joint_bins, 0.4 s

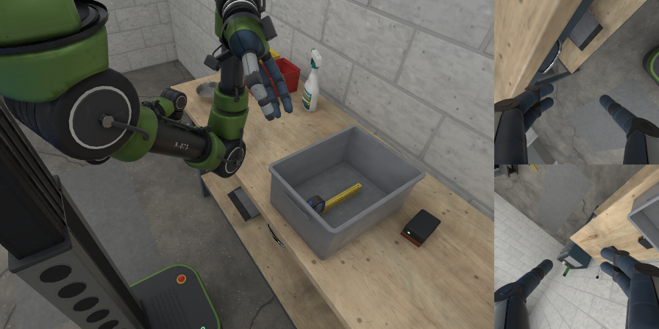R joints -24 37 135 44 109 36, 356 -279 1473, 5 -70 -71, 68 55 -49, 71, tips 0 -44 146, 12 43 147, -12 43 147. L joints 26 -12 103 2 -105 16, 370 384 903, 30 31 -90, -69 -58 -43, 68, tips 0 43 146, 12 -42 147, -12 -42 147. Torso joints 798. Camera 110 -616 1759, 35 61 -71, 87 -50 0

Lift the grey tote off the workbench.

124 84 127 167 112 166 145 128 128 128 128 128 128 128 128 128 111 126 127 140 136 159 138 128 128 128 128 128 128 128 128 128 128
